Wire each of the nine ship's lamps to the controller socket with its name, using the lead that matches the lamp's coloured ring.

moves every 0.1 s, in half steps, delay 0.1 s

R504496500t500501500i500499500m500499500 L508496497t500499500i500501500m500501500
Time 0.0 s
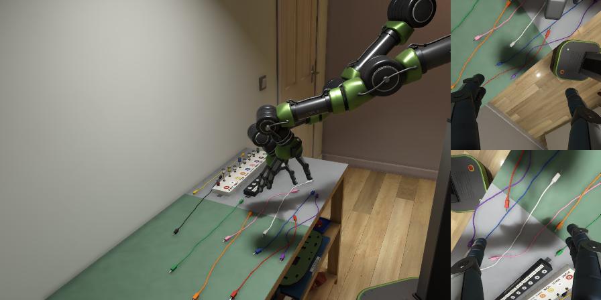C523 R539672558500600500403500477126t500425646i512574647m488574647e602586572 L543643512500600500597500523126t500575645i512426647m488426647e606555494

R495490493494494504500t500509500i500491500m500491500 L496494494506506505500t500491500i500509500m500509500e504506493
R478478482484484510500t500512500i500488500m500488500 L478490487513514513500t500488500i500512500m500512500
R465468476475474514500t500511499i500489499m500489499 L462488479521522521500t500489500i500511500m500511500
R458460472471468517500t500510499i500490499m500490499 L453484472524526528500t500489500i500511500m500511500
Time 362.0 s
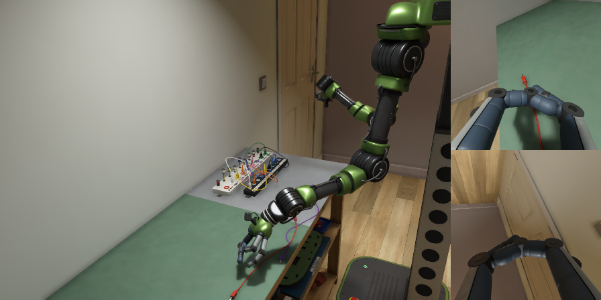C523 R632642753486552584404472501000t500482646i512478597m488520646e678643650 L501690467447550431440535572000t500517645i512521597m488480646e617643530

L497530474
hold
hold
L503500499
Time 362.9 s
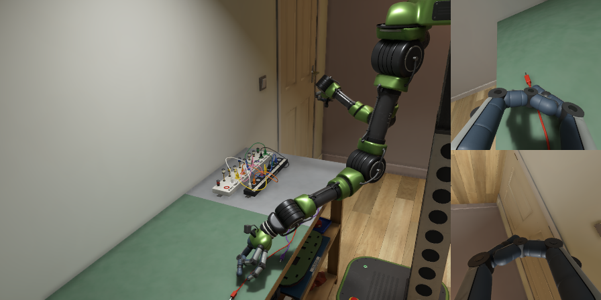C523 R632642753486552584404472502000t500482646i512478597m488520646e678643650 L499696461448550430438535571000t500517645i512521597m488480646e612642527

L457526452500496500500
L469530464
L482528478502496501500
L494526490
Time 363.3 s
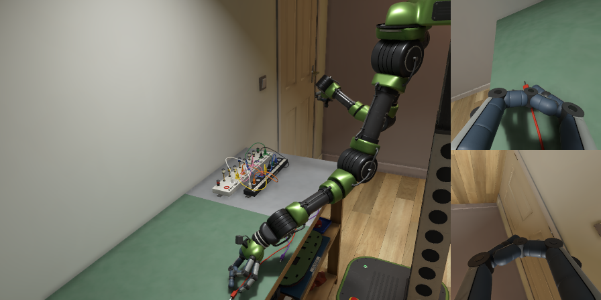C523 R631642753486552584404472501000t500482646i512478597m488520646e678643650 L492701454449550430437535570000t500517645i512521597m488480646e602637521

L500522496
L503516499
L503510499
Lt500502501
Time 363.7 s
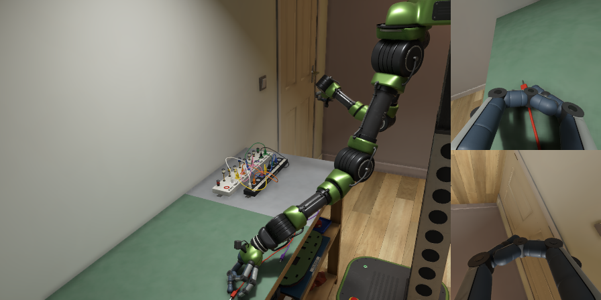C523 R632642754486552584404472502000t500482646i512478597m488520646e678643650 L492703454449549429436534569000t500516645i512521597m488480646e600636520

Lt500503501
Lt500505502
Lt500507503
Lt500505502m500510500
Lt500496501m500517494
Lt500482496m500517494
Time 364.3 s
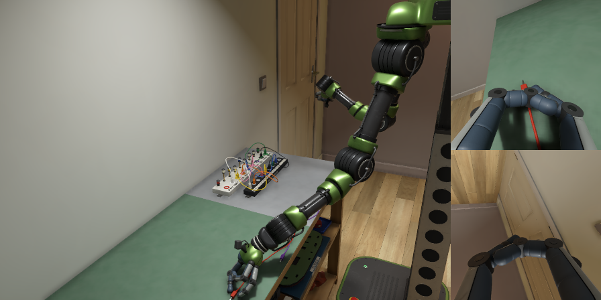C523 R632642754486552584404472502000t500482646i512478597m488520646e678643650 L492703454449549429436534569000t500516646i512521597m488488645e600636520

Lm500514493
Lm500516492
Lm500518491
hold
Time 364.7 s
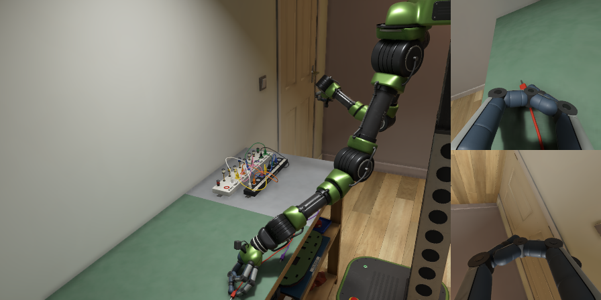C523 R632642754486552584404472502000t500482646i512478597m488520646e678643650 L492704454449549429436534569000t500510646i512521597m488490644e600636520

hold
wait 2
L504494500
L504482500
L504464500
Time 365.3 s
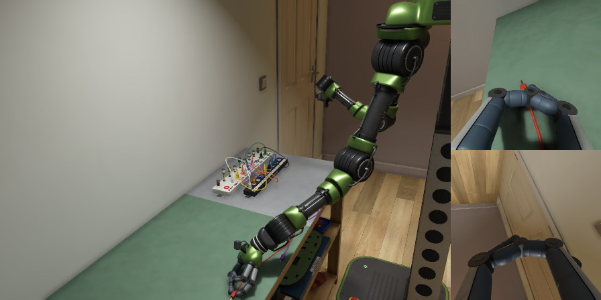C523 R632642753486552584404472502000t500482646i512478597m488520646e678643650 L492704454450550429437534569000t500510646i512521597m488490644e601637520

L503450499
L503456499
hold
hold
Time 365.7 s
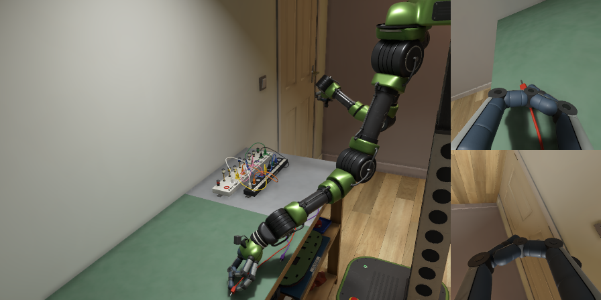C523 R632642753486552584404472501000t500482646i512478597m488520646e678643650 L492697453450550429437534569000t500510646i512521597m488490644e603638521

L502496501
L502498501
hold
hold
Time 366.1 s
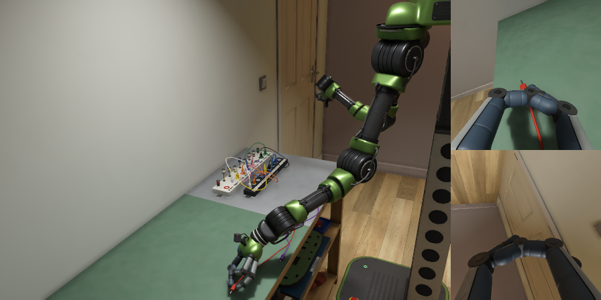C523 R632642753486552584404472502000t500482646i512478597m488520646e678643650 L492697454450550429437534569000t500510646i512521597m488490644e603638522

hold
L502496501
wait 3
L502478501
L502458505
L502440528506498496500
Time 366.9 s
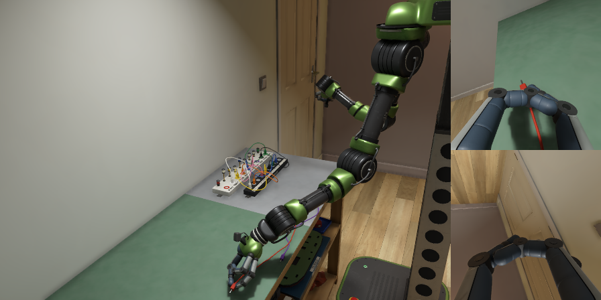C523 R632642753486552584404472502000t500482646i512478597m488520646e678643650 L492693454450550430437534569000t500510646i512521597m488490644e604638522

L502434555513498496500
L501438588521496493500
L502448613526494493500
L501454628529494492500
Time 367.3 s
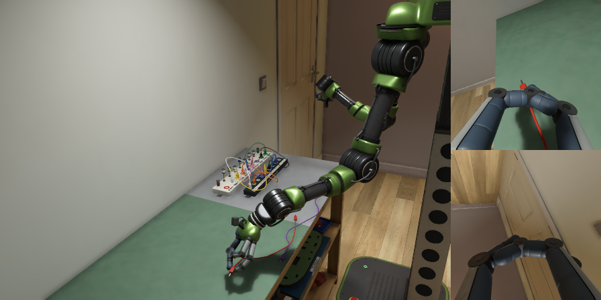C523 R632642753486552584404472502000t500482646i512478597m488520646e678643650 L492685466453558434436529571000t500510646i512521597m488490644e607640527

L501458632530494490500
L500460634530494490500
L500460634530494490500
L500460634530494490500
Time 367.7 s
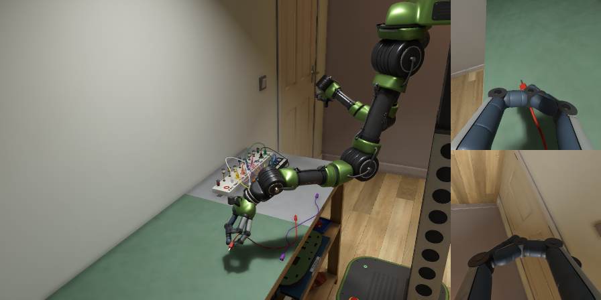C523 R632642753486552584404472502000t500482646i512478597m488520646e678643650 L491678488458571443435521573000t500510646i512521597m488490644e609641532

L500460634530494490500
L500460634530494490500
L500460634530494493500
L501460632530494493500
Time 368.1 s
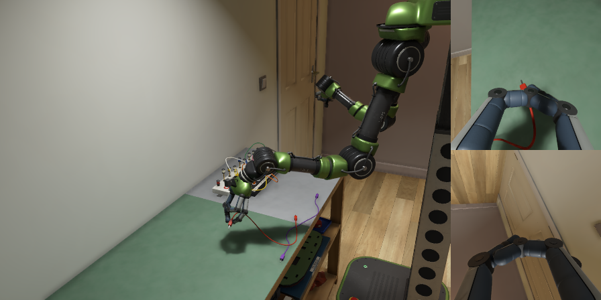C523 R632642753486552584404472502000t500482646i512478597m488520646e678643650 L491672511464582455434512574000t500510646i512521597m488490644e607641536

L501460632531496491500
L500460634530496490500
L500460634530496490500
L500460634530494490500
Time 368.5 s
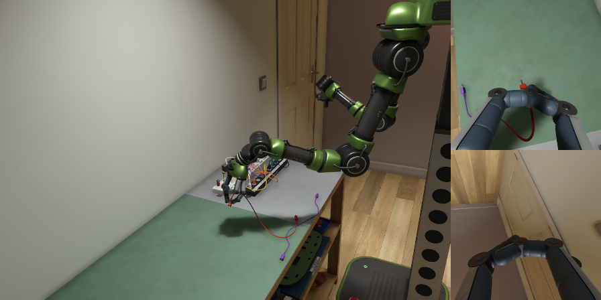C523 R632642753486552584404472502000t500482646i512478597m488520646e678643650 L491666533469590468432503573000t500510646i512521597m488490644e603640539

L500460634531494491500
L501462632531494491500
L501460632531496491500
L501462632530496490500
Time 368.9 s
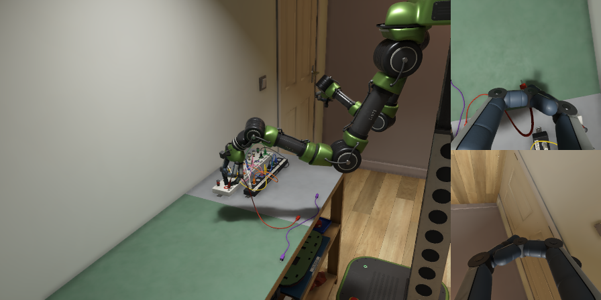C523 R632642753486552584404472502000t500482646i512478597m488520646e678643650 L491660555475595483429494570000t500510646i512521597m488490644e598638544

L500460634530496490500
L500462634530494490500
L500462634531494491500
L501462632531494491500
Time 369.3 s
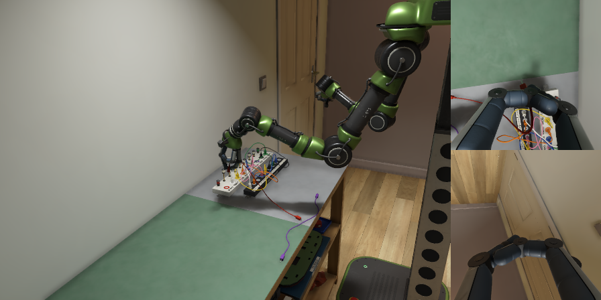C523 R632642753486552584404472502000t500482646i512478597m488520646e678643650 L491654578481598498427487567000t500510646i512521597m488490644e593634550

L501462632531494491500
L499462631530494493500
L499472627530494493500
L493514599531496491500
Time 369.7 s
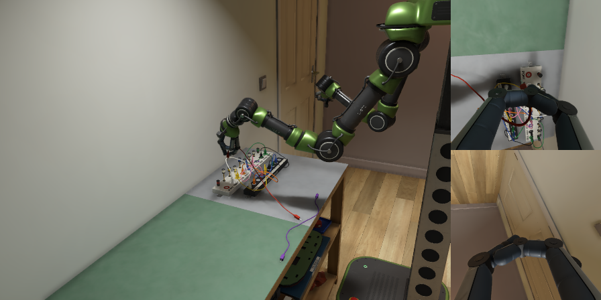C523 R632642753486552584404472502000t500482646i512478597m488520646e678643650 L490649600485598515424479561000t500510646i512521597m488490644e588631556

L485564566530496490500
L478606531530494490500
L476626513531494491500
L480636499530494493500
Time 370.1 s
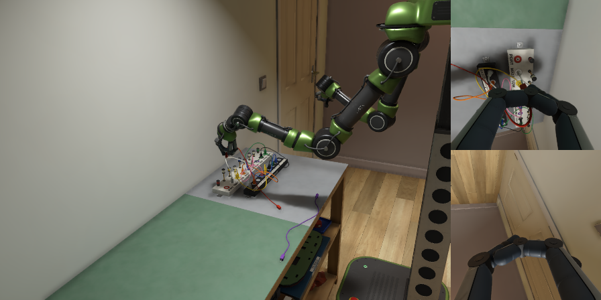C523 R632642754486552584404472502000t500482646i512478597m488520646e678643650 L487662610491595531421474555000t500510646i512521597m488490644e587630556

L487636494530494493500
L495622493529494492500
L499604493526494493500
L501580494520494496500
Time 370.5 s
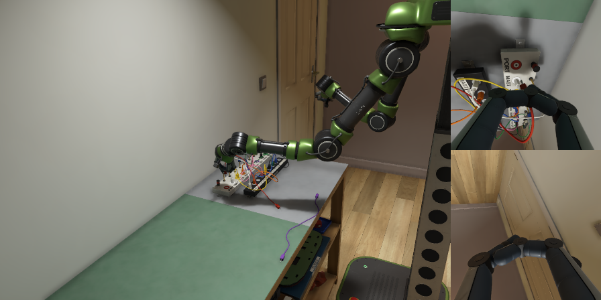C523 R632642753486552584404472502000t500482646i512478597m488520646e678643650 L485682610494589546418470549000t500510646i512521597m488490644e587631553

L503560495513496497500
L504536497
L503518499
hold
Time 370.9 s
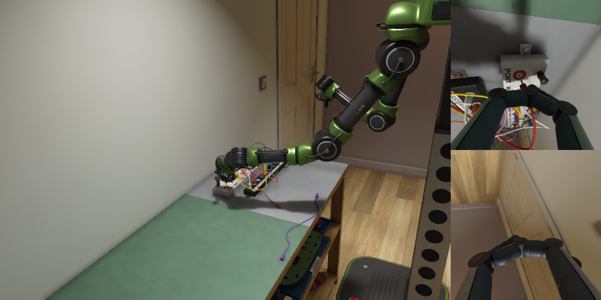C523 R632642753486552584404472502000t500482646i512478597m488520646e678643650 L485690609495586550417468545000t500510646i512521597m488490644e586630553

hold
hold
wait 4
L500502496504500500500
L501508494506500501500
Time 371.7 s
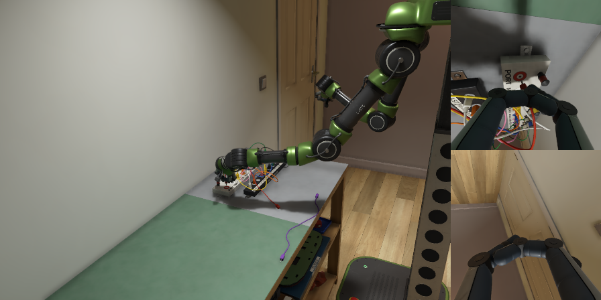C523 R632642753486552584404472502000t500482646i512478597m488520646e678643650 L485691609495586551417468545000t500510646i512521597m488490644e585630553

L501510494
L503510499
L503508504
L504506506
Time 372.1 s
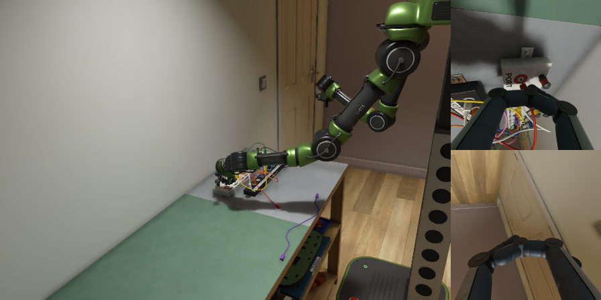C523 R632642753486552584404472502000t500482646i512478597m488520646e678643650 L485693609494585553417467544000t500510646i512521597m488490644e585630552

L504506506
L504508502
L503512499
L502514496
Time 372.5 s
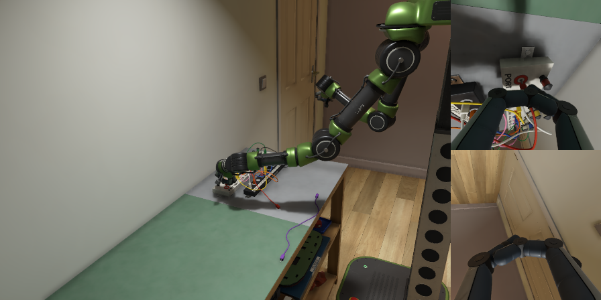C523 R632642753486552584404472502000t500482646i512478597m488520646e678643650 L486694610494585553417467545000t500510646i512521597m488490644e585629553

L501512498
hold
L503504499
hold
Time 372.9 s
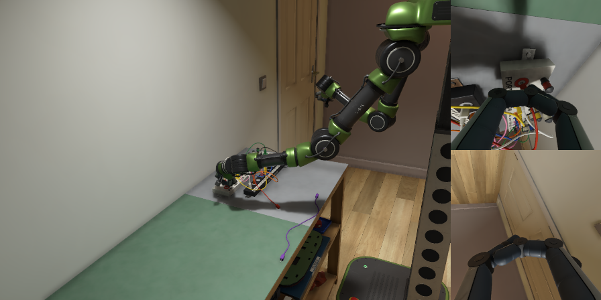C523 R632642753486552584404472502000t500482646i512478597m488520646e678643650 L485695610494585553417467545000t500510646i512521597m488490644e584629553

hold
L503508499
L503514499
L503518499
L503522499
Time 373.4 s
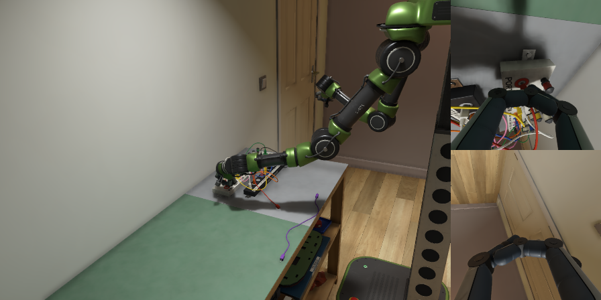C523 R632642753486552584404472502000t500482646i512478597m488520646e678643650 L485696610494585553417467544000t500510646i512521597m488490644e583629553

L503526499
L502520501
L503514499500500500500
hold
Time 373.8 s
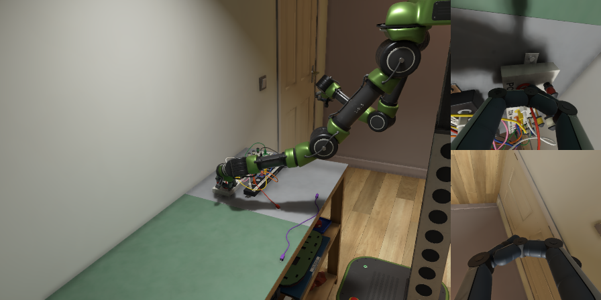C523 R632642753486552584404472502000t500482646i512478597m488520646e678643650 L485698610494585553417467544000t500510646i512521597m488490644e582628553

hold
hold
L503504499
L503498499
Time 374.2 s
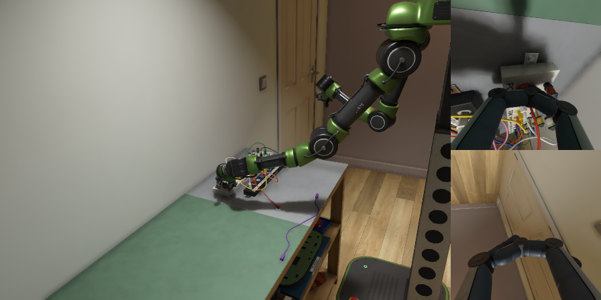C523 R632642753486552584404472502000t500482646i512478597m488520646e678643650 L486698610494584553417466544000t500510646i512521597m488490643e582628553

L503494499
L503492499
L503490499
hold
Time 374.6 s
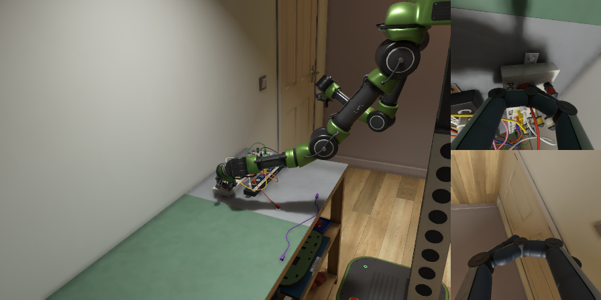C523 R631642754486552584404472502000t500482646i512478597m488520646e678643650 L486698610495585553417467545000t500510646i512521597m488490644e583629553

hold
hold
Lt500505499m500499498
Lt500512499m500492498
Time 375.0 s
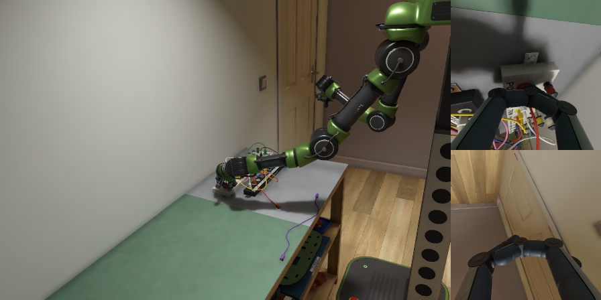C523 R632642753486552584404472502000t500482646i512478597m488520646e678643650 L486698610495585553417467545000t500511646i512521597m488490644e583629553

Lt500510497m500492498
Lt500511499m500492498
Lt500502500m500492502
Lt500498502m500497504
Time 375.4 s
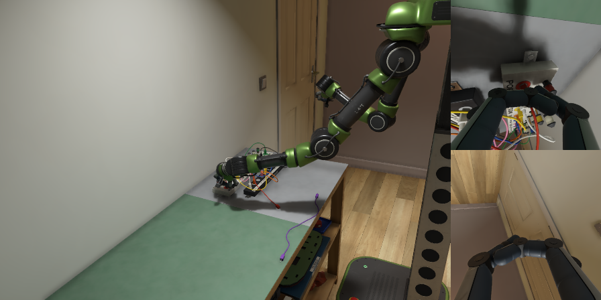C523 R632642753486552584404472502000t500482646i512478597m488520646e678643650 L486697610494585553417467544005t500523644i512521597m488480642e583629553

Lt500495501m500501503
Lm500502503
hold
hold
hold
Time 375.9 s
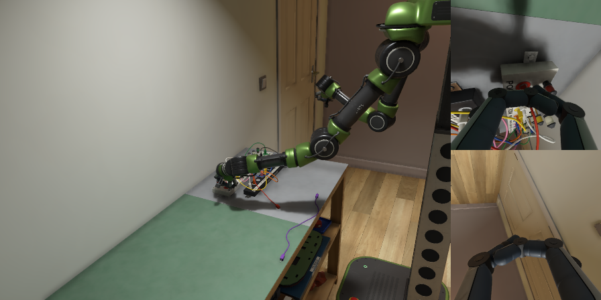C523 R632642753486552584404472502000t500482646i512478597m488520646e678643650 L485697610495585553417467545000t500518645i512521597m488480646e583629553

hold
hold
L501498498
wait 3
L502488487m500500501
L502474474
L503450463
L501428458
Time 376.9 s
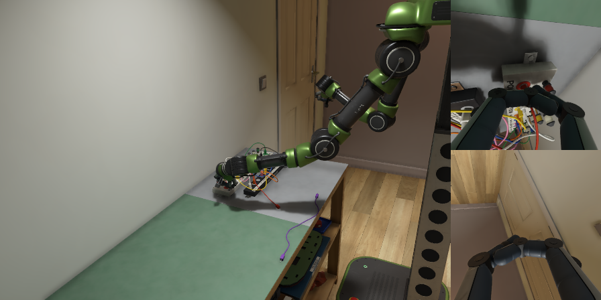C523 R632642754486552584404472502000t500482646i512478597m488520646e678643650 L485695607494585553417467544000t500518645i512521597m488480647e585630551

L501402458m500500499
L501384462
L501374471
L504380479
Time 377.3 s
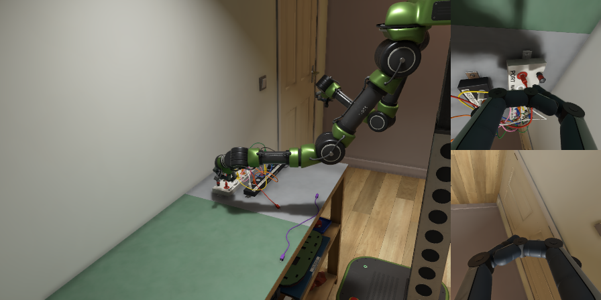C523 R632642753486552584404472502000t500482646i512478597m488520646e678643650 L485680601494585553417467544000t500518645i512521597m488480646e589632548

L502414487
L503452495
hold
hold
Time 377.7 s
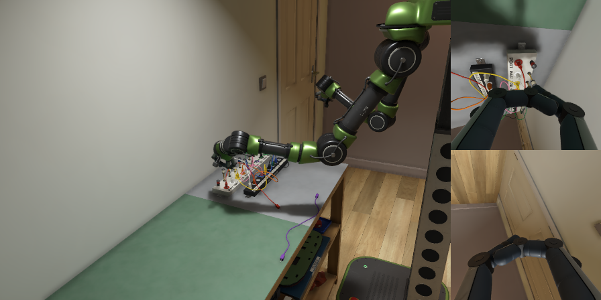C523 R632642753486552584404472502000t500482646i512478597m488520646e678643650 L485667599494585553417467544000t500518645i512521597m488480646e588632548

hold
hold
B500497500
B500486500
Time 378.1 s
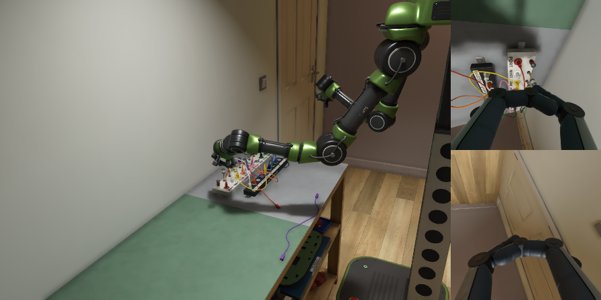C523 R632642754486552584404472502000t500482646i512478597m488520646e678643650 L485666599495585553417467544000t500518645i512521597m488480646e589632548

B500470500
B500455500
B500447500
B499444500
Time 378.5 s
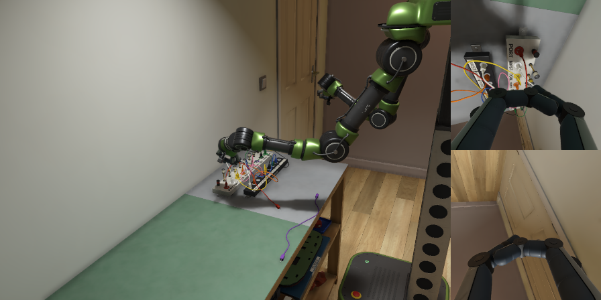C523 R640642768486552584404472502000t500482646i512478597m488520646e687643665 L494666614495585553417467545000t500518645i512521597m488480646e597633563

B499447500
B500457500
B500471500
B500487500
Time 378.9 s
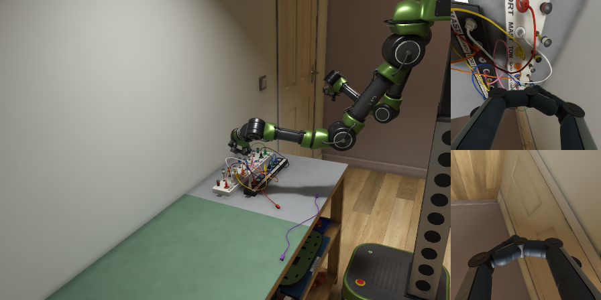C523 R652643786486552584404471502000t500482646i512478597m488520646e697643681 L505666632494585552417467545000t500518645i512521597m488480646e607632579

hold
hold
hold
hold
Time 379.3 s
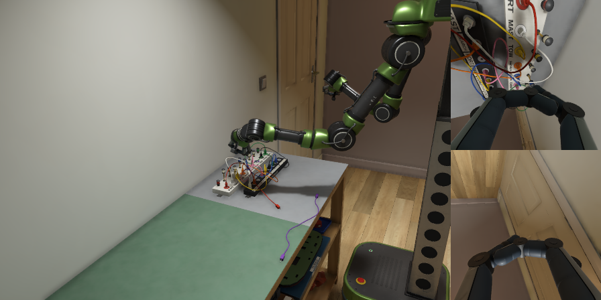C523 R650642784486552584404472501000t500482646i512478597m488520646e697643681 L504667629495585553417467544000t500518645i512521597m488480646e607632579

hold
hold
hold
hold
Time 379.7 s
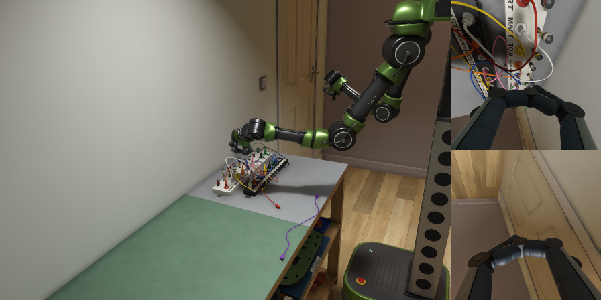C523 R651642785486552584404472502000t500482646i512478597m488520646e697643682 L505666631494585553417467545000t500518645i512521597m488480646e608632579

hold
L504494496487506507500
L509490496476514517500
L512488495466520523500
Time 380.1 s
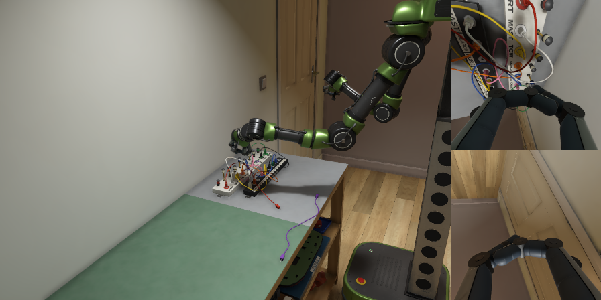C523 R651642785486552584404472502000t500482646i512478597m488520646e697643682 L505666630492588546421466551000t500518645i512521597m488480646e608633580

L511488492462522526500
L512488490461524525500
L513490488462524523500
L513492487462524523500
